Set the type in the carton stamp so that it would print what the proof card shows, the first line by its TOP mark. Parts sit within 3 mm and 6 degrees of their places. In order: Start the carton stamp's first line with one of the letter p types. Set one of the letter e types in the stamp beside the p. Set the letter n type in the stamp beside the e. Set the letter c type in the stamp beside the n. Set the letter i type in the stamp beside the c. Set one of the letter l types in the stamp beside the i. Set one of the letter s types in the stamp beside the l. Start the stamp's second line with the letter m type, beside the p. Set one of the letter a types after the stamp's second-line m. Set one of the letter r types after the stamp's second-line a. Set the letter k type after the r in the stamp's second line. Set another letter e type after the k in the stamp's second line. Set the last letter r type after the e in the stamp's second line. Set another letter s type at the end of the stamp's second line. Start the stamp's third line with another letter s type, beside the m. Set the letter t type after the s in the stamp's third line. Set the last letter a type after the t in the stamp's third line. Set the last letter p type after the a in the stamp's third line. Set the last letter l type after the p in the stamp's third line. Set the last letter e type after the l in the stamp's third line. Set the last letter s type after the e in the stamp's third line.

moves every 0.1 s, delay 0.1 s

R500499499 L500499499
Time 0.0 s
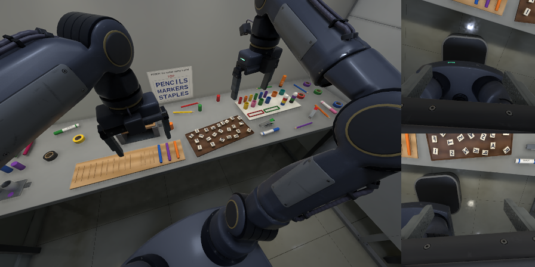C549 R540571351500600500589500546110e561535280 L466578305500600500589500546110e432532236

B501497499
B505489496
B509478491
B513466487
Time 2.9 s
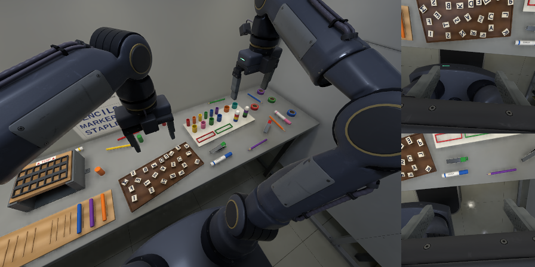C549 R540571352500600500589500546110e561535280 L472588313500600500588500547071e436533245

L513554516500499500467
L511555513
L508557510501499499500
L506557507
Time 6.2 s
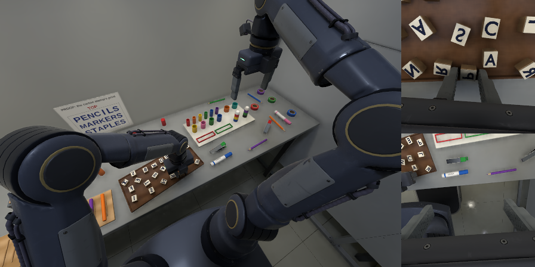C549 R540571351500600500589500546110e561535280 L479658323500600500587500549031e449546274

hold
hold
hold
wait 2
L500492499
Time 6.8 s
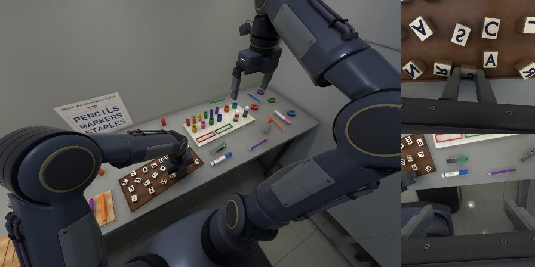C549 R540571351500600500589500546110e561535280 L479658323500600500587500549023e449546274

L498484499
L491472500
L480464500500498500500
L463465501500494500500
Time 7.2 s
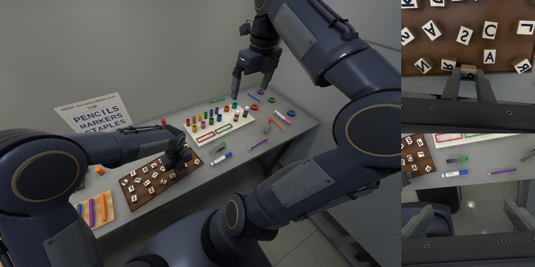C549 R540571351500600500589500546110e561535280 L475647323500600500586500550023e444542268

L448471502500490500500
L441477502500486500500
L439481502500481500500
L437484502500476500500
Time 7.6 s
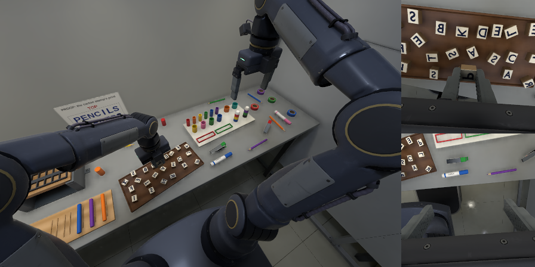C549 R540571351500600500589500546110e561535280 L451637325500600500574500567023e433539259

L437486502500474500500
L438487502500474500500
L437489502500474500500
L436490503500473501500
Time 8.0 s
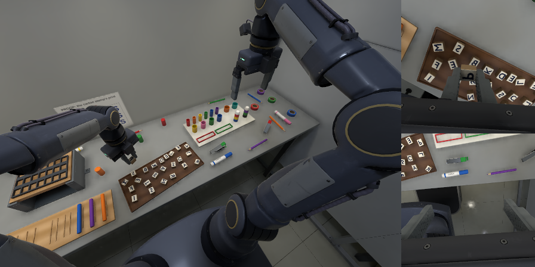C549 R540571351500600500589500546110e561535280 L424631326501600500543499590023e426539255

L438491503500473501500
L437492502500473500500
L437493502500474500500
L436493503500474500500
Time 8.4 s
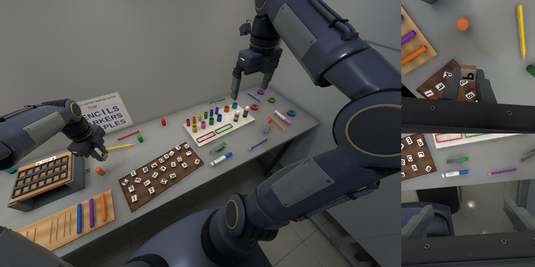C549 R540571351500600500589500546110e561535280 L397628327501600500503500600023e420542258

L438495503500474501500
L437496502500475501500
L437497502500477501500
L444499502501482500500
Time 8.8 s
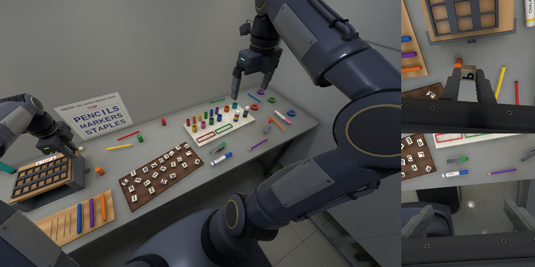C549 R540571351500600500589500546110e561535279 L370626329500600499467501594023e412549266

L453501502501487500500
L467503501500492501500
L483504500500496501500
L493502500
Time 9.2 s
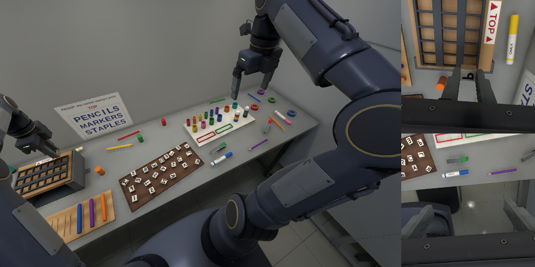C549 R540571351500600500589500546110e562535279 L355628329500600500454500589023e406557271

L498500499
hold
hold
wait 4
L504507501
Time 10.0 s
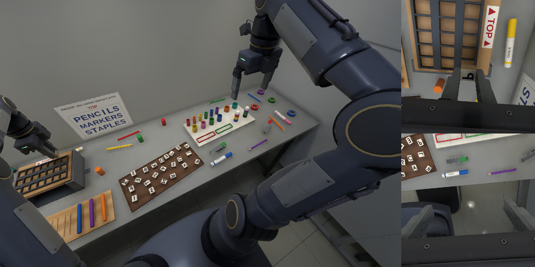C549 R540571351500600500589500546110e561535279 L354628329500600500454500589023e405557271

L507514501500499500500
L505515501
L501513499
L500512499
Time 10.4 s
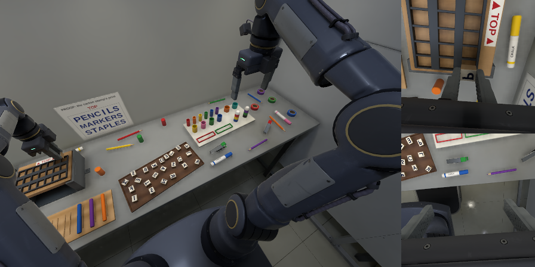C549 R540571351500600500589500546110e561535279 L356633330500600500453500588023e405558272

L501511499
L501510499
L500510499
L501509499
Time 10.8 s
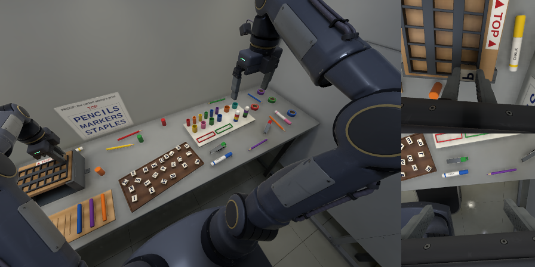C549 R540571351500600500589500546110e561535280 L356637330500600500453500588023e405558273

hold
hold
L501507499
L501508499
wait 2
L501504499
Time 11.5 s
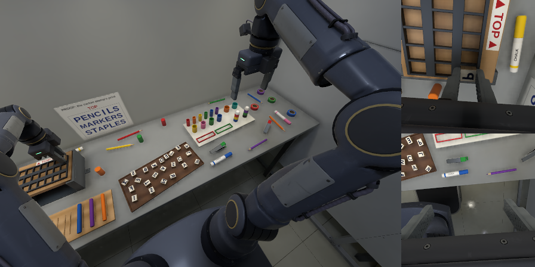C549 R540571352500600500589500546110e561535280 L355638330500600500453500588023e405559273

L501501499
L501500499
hold
hold
L501500499500500500510
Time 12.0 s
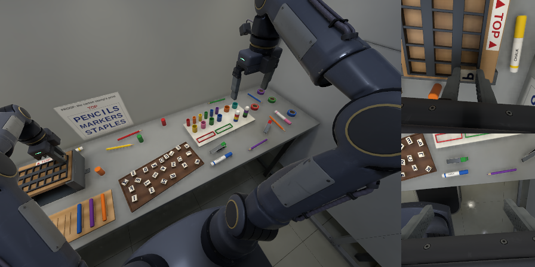C549 R540571351500600500589500546110e561535280 L356638330500600500453500588023e405559272

L501500499500500500508
hold
hold
hold
hold
